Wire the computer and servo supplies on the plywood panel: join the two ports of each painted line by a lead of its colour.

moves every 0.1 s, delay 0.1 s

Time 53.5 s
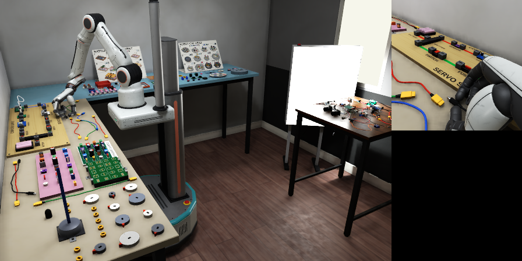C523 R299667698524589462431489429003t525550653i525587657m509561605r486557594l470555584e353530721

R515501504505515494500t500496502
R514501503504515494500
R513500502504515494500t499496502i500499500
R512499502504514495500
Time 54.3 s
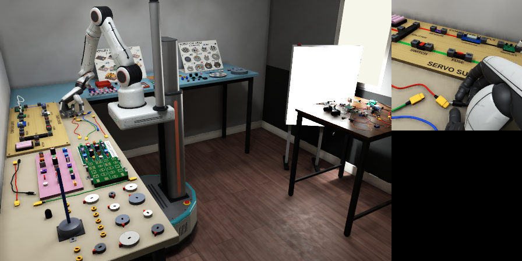C523 R307667701523590463412503453007t525546655i525586657m509561605r486557594l470555584e365522717

hold
Rt499501500
Rt499500500i500501500
Rt499496499i499504500
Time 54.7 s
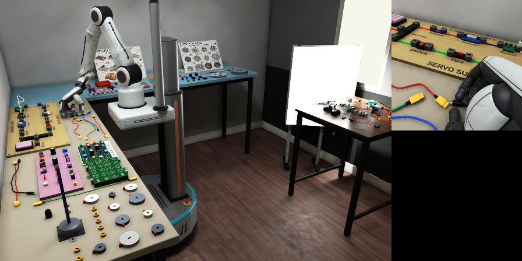C523 R307667701523590463412504453007t525546656i525587657m509561605r486557594l470555584e365522716

Rt499495499
Rt499495499
Ri500503501
R500494500t500499500
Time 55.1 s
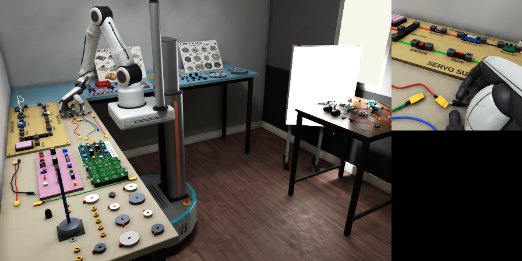C523 R307667701523590463412503453014t524541654i525590657m509562605r486557594l470555584e365522716

R501486500500501500500t501501500
R501480500
R501478499i500499499
R501480499t500501500
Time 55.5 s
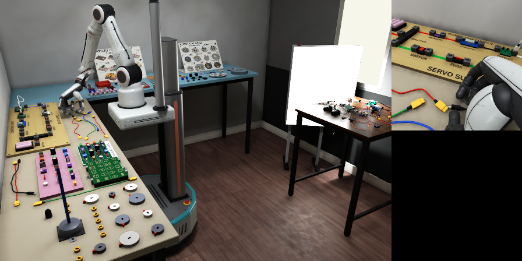C523 R307658701522590463411503454013t524542654i525591657m509562605r486557594l470555584e371519713

R501485500
R501491500
R500496500
hold
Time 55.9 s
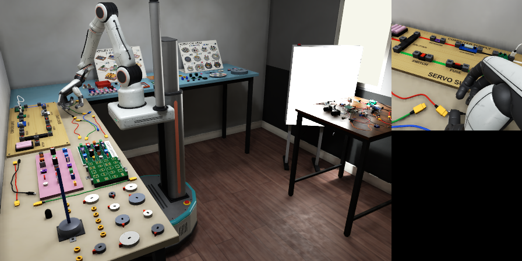C523 R307655701523590463411503454012t524543654i525591656m509562605r486557594l470555584e374517711

hold
hold
hold
R495501503500495498500t500502500i500497500
R489502507500490496500t500504500i500495500
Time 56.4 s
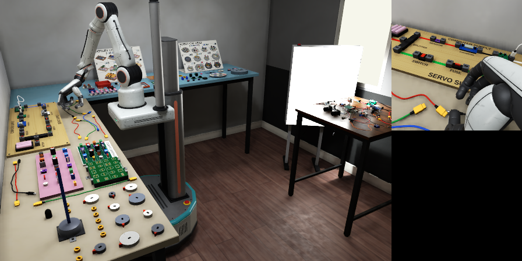C523 R307655701524590463412504453012t524543654i525591656m509562605r486557594l470555584e372518712

R486503508501488495500
R487503508501489496500t500501500i500499500
R488502508500492497500t501504498i501496498m500500497r500501497l501500498
R489502508500495498500t500498500i500499500m500501500r500500499l501500500
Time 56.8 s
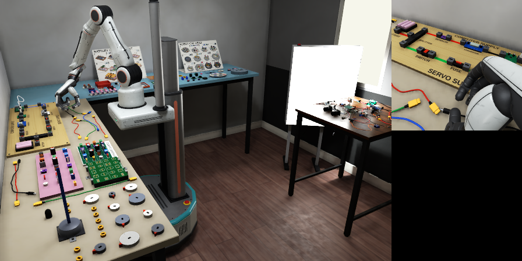C523 R301656705535588469421510439007t524546654i525587656m509561605r486557594l470555584e362523716

R494501505t500502499i500496499m500500499r500500499l500500499
Rt499500501i499501501m500500502r500500501l500500501
Rt500502500i500498500m500500501
Rt500500501i500501501r500500501
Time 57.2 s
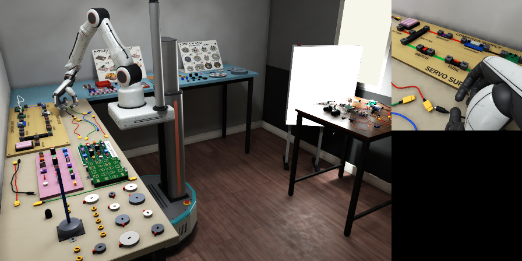C523 R299657706538588470423511437005t524547654i525585656m509561605r486557593l470555584e360524717

R501500498500500501500t500497501i499504500
R507504493500501503500
R513509488499501504500
R515514487499501505500i500501500
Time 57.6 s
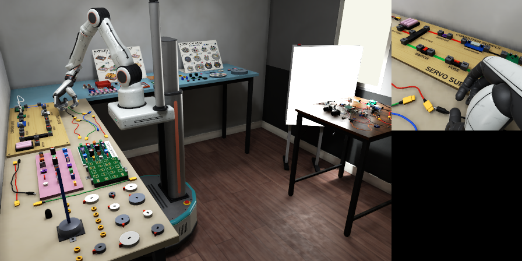C523 R301658704535588469422509437009t524545655i525589656m509562605r486557594l470555584e362524716

R512518489499502505500
R508518493499501503500
R503514497
R501507499
